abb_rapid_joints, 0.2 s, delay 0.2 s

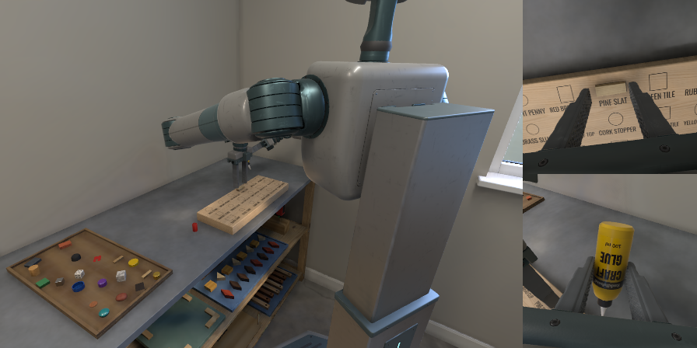R joints 56 21 -58 64 -76 50 -43, 773 21 155, 20 85 -49, 89 -37 -28, 42. L joints 71 23 -88 85 73 -83 95, 640 91 72, 0 1 -100, 53 -85 -1, 55. Torso joints 861. Base. Camera -415 515 614, 82 -41 -40, -44 -90 2
T_ROB_R: MoveAbsJ [56.2,20.5,-58.5,63.6,-76.1,50.5,-43.2], vmax, fine, tool0;
T_ROB_R: g_MoveTo 42.1;
T_ROB_L: MoveAbsJ [71.1,22.6,-88.5,85.2,72.5,-83.1,95.3], vmax, fine, tool0;
T_ROB_L: g_MoveTo 55.0;
Set_torso [861.5];
Set_base [0.0,0.0,0.0];

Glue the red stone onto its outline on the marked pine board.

T_ROB_R: g_MoveTo 38.2;
T_ROB_L: MoveAbsJ [71.3,34.7,-87.2,102.0,73.2,-85.4,105.3], vmax, fine, tool0;
